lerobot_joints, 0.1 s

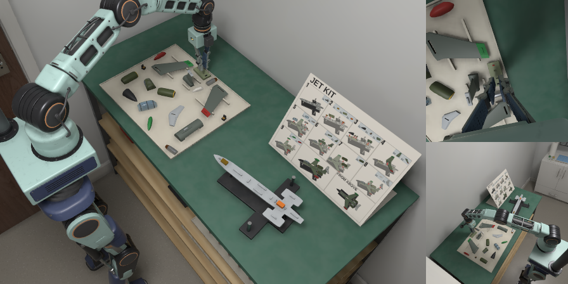R joints -20 69 -18 52 20 62 96, 681 145 60, 0 0 -100, 100 -3 0, 12. Torso joints 455. Base. Camera -73 -856 1203, 38 47 -80, 78 -62 0
{"j1.pos": -20.2, "j2.pos": 69.2, "j3.pos": -18.3, "j4.pos": 51.5, "j5.pos": 19.5, "j6.pos": 61.9, "j7.pos": 95.8, "grip.pos": 9, "t1.pos": 454.9, "forward.pos": 0.0, "left.pos": 0.0, "turn_left.pos": 0.0}

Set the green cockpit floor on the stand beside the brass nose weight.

{"j1.pos": -20.2, "j2.pos": 70.0, "j3.pos": -18.1, "j4.pos": 51.3, "j5.pos": 19.6, "j6.pos": 61.3, "j7.pos": 95.8, "grip.pos": 33, "t1.pos": 454.9, "forward.pos": 0.0, "left.pos": -0.2, "turn_left.pos": 0.0}
